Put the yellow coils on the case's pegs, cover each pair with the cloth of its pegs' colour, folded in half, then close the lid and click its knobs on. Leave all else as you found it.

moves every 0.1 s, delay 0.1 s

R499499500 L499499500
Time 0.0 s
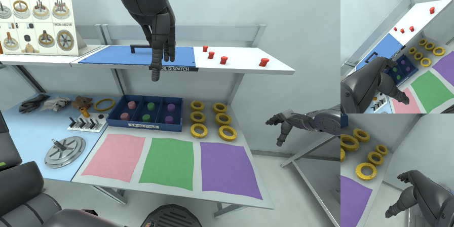C544 R614602328500600500526500596096t515488623i521606624m504606625r487607622l472604602e632571232 L496524321500600500474500404096t515512623i521394624m504394625r487393622l472396602e413499301 E515541

L497505500500502500500
L495513501500505500500
L492525503500510500500
L490534504500514500500
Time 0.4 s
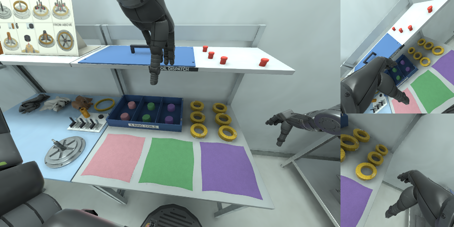C544 R614602328500600500526500596096t515488623i521606624m504606625r487607622l472604602e632571232 L494529321500600500467500405096t515512623i521394624m504394625r487393622l472396602e410503302 E515541

L488541505500517500500
L488543505500518499500
L488543505500518499500e473534502
L488543505500517500500e474533500
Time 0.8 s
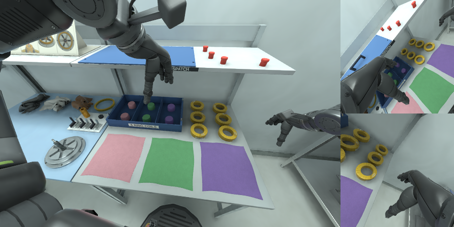C544 R614602328500600500526500596096t515488623i521606624m504606625r487607622l472604602e632571232 L491546324500600500446500416096t515512623i521394624m504394625r487393622l472396602e400516305 E515541

L488543505500517500500e476533498
L489543505500517500500e477535498
L489543505500518500500e478533495
L489542505500518500500
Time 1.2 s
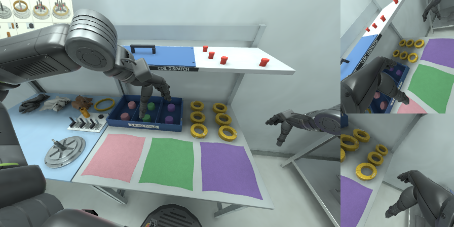C544 R614602328500600500526500596096t515488623i521606624m504606625r487607622l472604602e632571232 L486563326500600500428500431096t515512623i521394624m504394625r487393622l472396602e391529304 E515541

L488543505500517500500
L488543505500517499500
L489543505500517500500
L489543505500518500500
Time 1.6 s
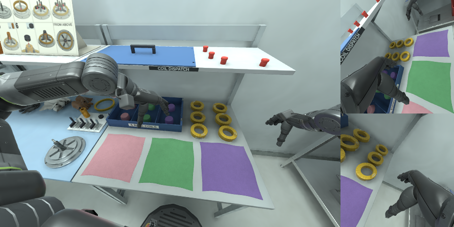C544 R614602328500600500526500596096t515488623i521606624m504606625r487607622l472604602e632571232 L482581328500600500413500450096t515512623i521394624m504394625r487393622l472396602e384541301 E515541

L490539504500516500500
L491532504500513499500
L494524503501510500500
L495518502501507500500e498503499
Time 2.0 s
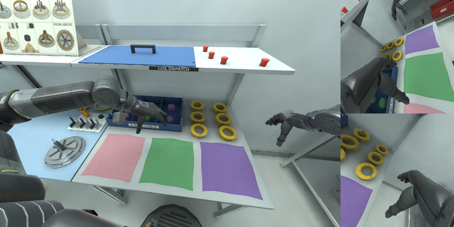C544 R614602328500600500526500596096t515488623i521606624m504606625r487607622l472604602e633571232 L479594330500600500405500467096t515512623i521394624m504394625r487393622l472396602e382547299 E515541

L497510501500505500500
hold
hold
hold
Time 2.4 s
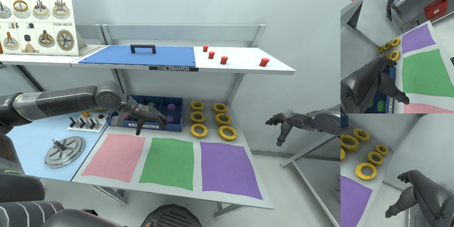C544 R614602328500600500526500596096t515488623i521606624m504606625r487607622l472604602e632571232 L478597330500600500404500471096t515512623i521394624m504394625r487393622l472396602e381547299 E515541

hold
hold
hold
L500498499
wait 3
R499501492
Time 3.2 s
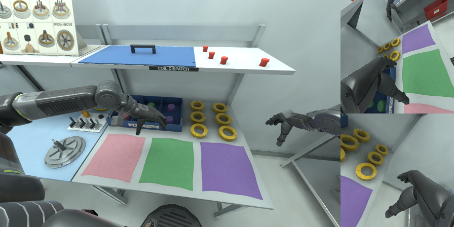C544 R614602328500600500526500596096t515488623i521606624m504606625r487607622l472604602e632571232 L478597330500600500404500471096t515512623i521394624m504394625r487393622l472396602e381547299 E515541

R499503483
R500506472
R500507466
R500507467
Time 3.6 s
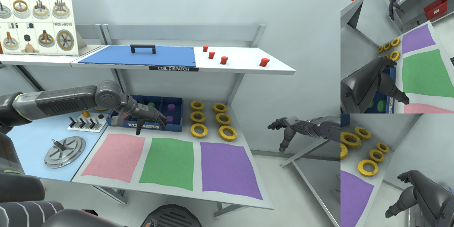C544 R614604319500600500526500596096t515488623i521606624m504606625r487607622l472604602e634568222 L478597330500600500404500471096t515512623i521394624m504394625r487393622l472396602e381547299 E515541

R499506473
R499505481
R499503487
R500501493
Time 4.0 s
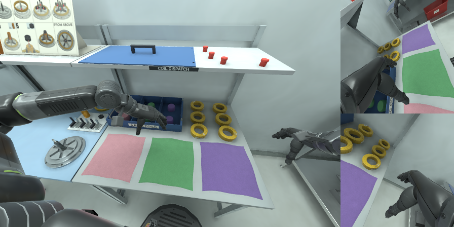C544 R614607311500600500526500596096t515488623i521606624m504606625r487607622l472604602e635563213 L478597330500600500404500471096t515512623i521394624m504394625r487393622l472396602e381547299 E515541

hold
hold
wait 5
R499499501
R496499501500500502500
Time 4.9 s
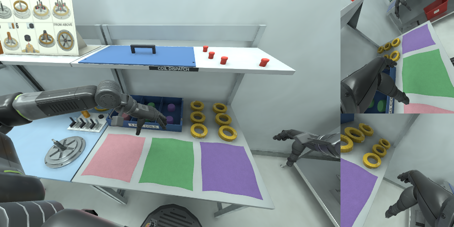C544 R614607310500600500526500596096t515488623i521606624m504606625r487607622l472604602e635562212 L478597330500600500404500471096t515512623i521394624m504394625r487393622l472396602e381547299 E515541

R492500502501501505500
R487501504502503509500
R482502506503504514500
R476501508504505519500
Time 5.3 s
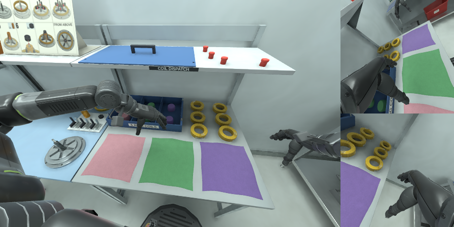C544 R610607311492600502529501596096t515488623i521606624m504606625r487607622l472604602e635563213 L478597330500600500404500471096t515512623i521394624m504394625r487393622l472396602e381547299 E515541

R471500508504507523500
R467498510503508527500
R464495511503510532500
R462491513502512536500
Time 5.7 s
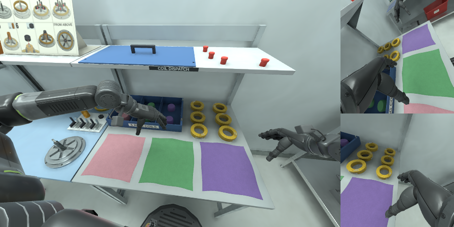C544 R595606316455589510538508592096t515488623i521606624m504606625r487607622l472604602e634565214 L478597330500600500404500471096t515512623i521394624m504394625r487393622l472396602e381547299 E515541

R462486513501515540500
R463481515500516545500
R468476516498518550500
R475472518496520554500
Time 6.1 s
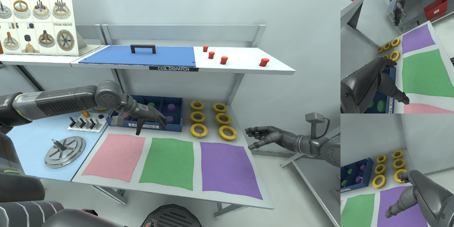C544 R579598322416549525544534583096t515488623i521606624m504606625r487607622l472604602e634569215 L478597330500600500404500471096t515512623i521394624m504394625r487393622l472396602e381547299 E515541

R484470519494522556500
R495469521492524560500e496517500
R508471521489525564500e495519499
R522476521487525567500e494519498
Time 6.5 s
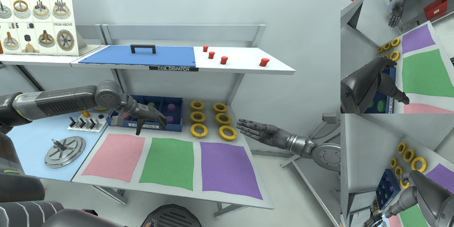C544 R577584331417481552525571565096t515488623i521606624m504606625r487607622l472604602e632575215 L478597330500600500404500471096t515512623i521394624m504394625r487393622l472396602e381547299 E515541

R532482520487526569500e494518498
R529486517492524568500
R521491511497522566500e486537501
R520501505498522563500e480543501
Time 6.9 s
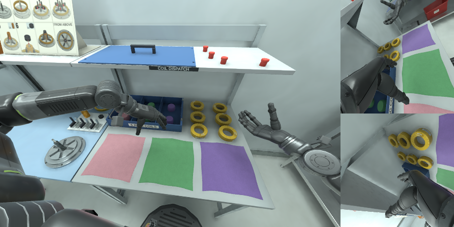C544 R590576339480437575470576557096t515488623i521606624m504606625r487607622l472604602e629586215 L478597330500600500404500471096t515512623i521394624m504394625r487393622l472396602e381547299 E515541

R525516499495524562500e477544498
R529535492491526562500e474543495
R533544484489526559500e474538490
R542537478489523550500e481524484
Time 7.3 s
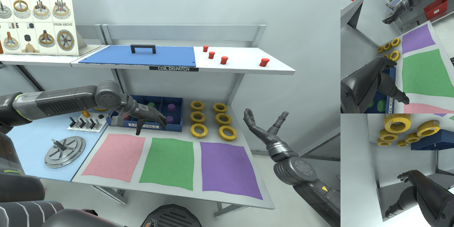C544 R604588336555460573440542568096t515488623i521606624m504606625r487607622l472604602e619602213 L478597330500600500404500471096t515512623i521394624m504394625r487393622l472396602e382547299 E515541

R547524475490520541500e490510480
R547518472491517536500e495502479
R539517469492515534500e495501478
R533517466491514533500e495501478
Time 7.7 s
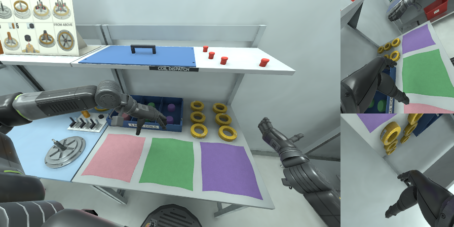C544 R622599325581505559441519579096t515488623i521606624m504606625r487607622l472604602e616604205 L478597330500600500404500471096t515512623i521394624m504394625r487393622l472396602e381547299 E515541

R524516465491513532500e495499479
R518521465490512533500e495498480
R513525464490512533500e496496480
R508525463489512533500e497495481
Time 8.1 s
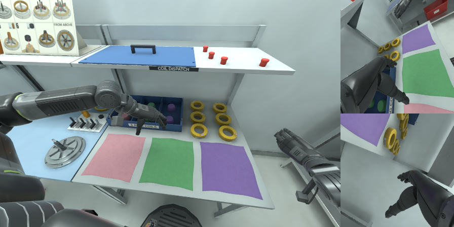C544 R630609310577548542450505586096t515488623i521606624m504606625r487607622l472604602e614603196 L478597330500600500404500471096t515512623i521394624m504394625r487393622l472396602e381547299 E515541

R502521463489511531500e498494482
R497515465489510530500
R493512466490508528500
R490507469491507526500
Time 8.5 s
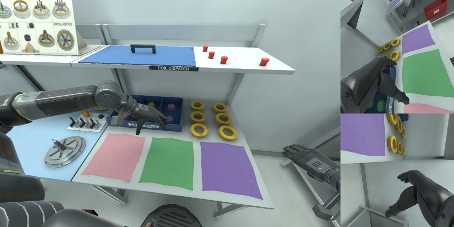C544 R629617297558577526460500592096t515488623i521606624m504606625r487607622l472604602e613601191 L478596330500600500404500471096t515512623i521394624m504394625r487393622l472396602e381547299 E515541

R488504471491506524500e499492486
R487500472491505522500e500490487
R487497474492504520500e500490488
R486495477493503518500e499493489
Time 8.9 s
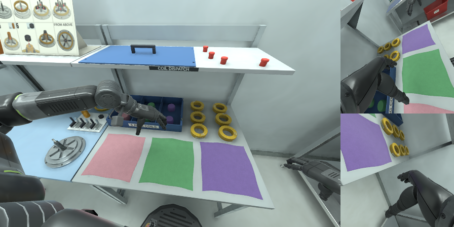C543 R623619283529595511468498595096t515488623i521606624m504606625r487607622l472604602e612598184 L478597330500600500404500471096t515512623i521394624m504394625r487393622l472396602e381547299 E515541

R487494480494502516500e500493491
R488493483495501513500e500493492
R489493485495501512500e500494493
R490493487496501510500e500495494
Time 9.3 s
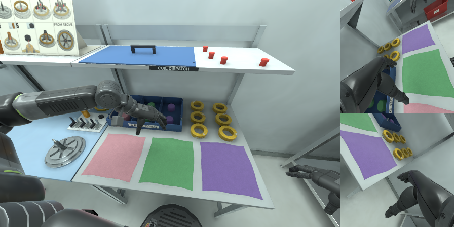C544 R617616275510599504470499595096t515488623i521606624m504606625r487607622l472604602e612596180 L478597330500600500404500471096t515512623i521394624m504394625r487393622l472396602e381547299 E515541

R492494489496501508500e500496495
R494495492497500506500e500497496
R496496495498500504500e500497498
R498498498
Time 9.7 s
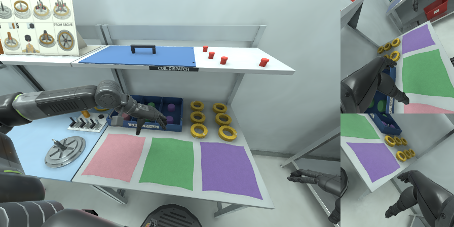C543 R614614272501600501471500596096t515488623i521606624m504606625r487607622l472604602e612594179 L478597330500600500404500471096t515512623i521394624m504394625r487393622l472396602e381547299 E515541

hold
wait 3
B500500501
B503502508
B507505519
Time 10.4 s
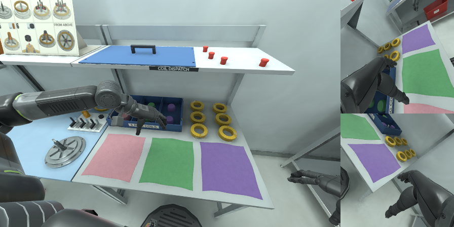C543 R614614271500600500471500596096t515488623i521606624m504606625r487607622l472604602e612594180 L478597330500600500404500471096t515512623i521394624m504394625r487393622l472396602e381547299 E515541

B512508534
B517511546
B521514557
B524517566
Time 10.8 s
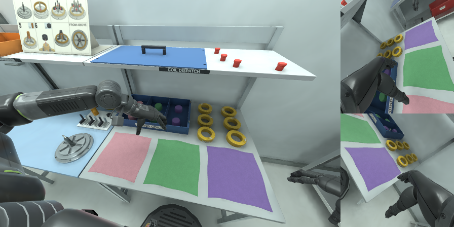C543 R614615272500600500471500596096t515488623i521606624m504606625r487607622l472604602e612594184 L478597331500600500404500471096t515512623i521394624m504394625r487393622l472396602e379547299 E515541

R499499501 B525518573
B527519577
B527520579
B527520579
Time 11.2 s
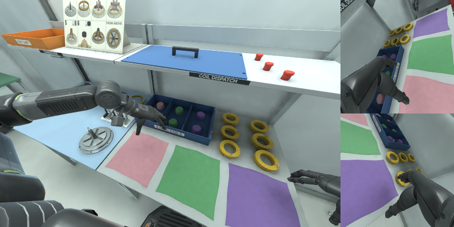C543 R614614271500600500471500596096t515488623i521606624m504606625r487607622l472604602e612594184 L478597330500600500404500471096t515512623i521394624m504394625r487393622l472396602e379547297 E515541

B526519576
B525518571
B522516563
B519513553
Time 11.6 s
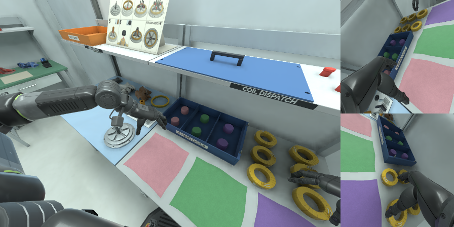C544 R614615271500600500471500596096t515488623i521606624m504606625r487607622l472604602e612594182 L478597330500600500404500471096t515512623i521394624m504394625r487393622l472396602e379547297 E515541

B515510541
B511507529
B505504516
hold
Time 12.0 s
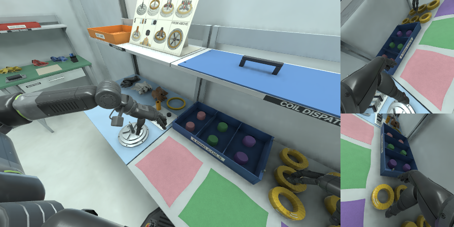C544 R614614271501600500471500596096t515488623i521606624m504606625r487607622l472604602e612594178 L478597330500600500404500471096t515512623i521394624m504394625r487393622l472396602e381547298 E515541

hold
hold
hold
hold
